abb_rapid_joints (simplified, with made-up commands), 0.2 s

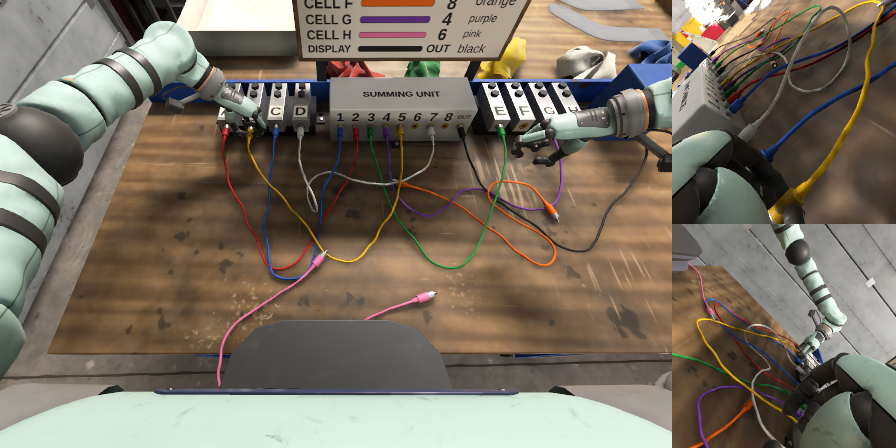R joints 38 87 -41 96 164 -73 -62, 429 -321 144, 4 29 -96, 14 94 30, 14, tips 14 21 91, 14 58 92, 5 36 62. L joints 73 40 -68 45 147 -88 -56, 580 190 43, -7 0 -100, 3 100 0, 2, tips 17 -28 90, 15 -47 92, 6 -38 53. Torso joints 270. Base. Head 0 57. Camera 109 -1 528, 46 0 -89, 0 -100 0
T_ROB_R: MoveAbsJ [38.3,87.4,-41.1,96.5,164.1,-73.1,-61.8], v10, fine, tool0;
T_ROB_R: g_MoveTo 13.7;
T_ROB_R: Set_thumb [14.0,20.8,90.7];
T_ROB_R: Set_index [14.3,57.7,91.7];
T_ROB_R: Set_middle [5.4,36.4,61.9];
T_ROB_L: MoveAbsJ [72.9,40.4,-67.9,45.1,146.9,-88.0,-55.9], v10, fine, tool0;
T_ROB_L: g_MoveTo 2.2;
T_ROB_L: Set_thumb [16.7,-27.7,89.9];
T_ROB_L: Set_index [15.4,-47.2,91.9];
T_ROB_L: Set_middle [5.8,-37.7,52.8];
Set_torso [270.3];
Set_base [0.0,0.0,0.0];
Set_head [0.1,57.3];

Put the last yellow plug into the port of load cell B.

T_ROB_R: MoveAbsJ [38.8,86.9,-41.3,95.9,163.8,-73.4,-61.3], v20, fine, tool0;
T_ROB_R: g_MoveTo 13.8;
T_ROB_R: Set_thumb [14.3,20.9,90.7];
T_ROB_R: Set_index [14.4,57.7,91.7];
T_ROB_R: Set_middle [5.4,36.6,61.3];
T_ROB_L: MoveAbsJ [73.6,37.5,-66.0,38.9,146.4,-91.0,-56.9], v150, fine, tool0;
T_ROB_L: g_MoveTo 0.0;
T_ROB_L: Set_thumb [17.7,-46.9,78.7];
T_ROB_L: Set_index [20.4,-28.3,76.9];
T_ROB_L: Set_middle [5.8,-37.8,52.8];
Set_base [-0.2,0.0,0.0];
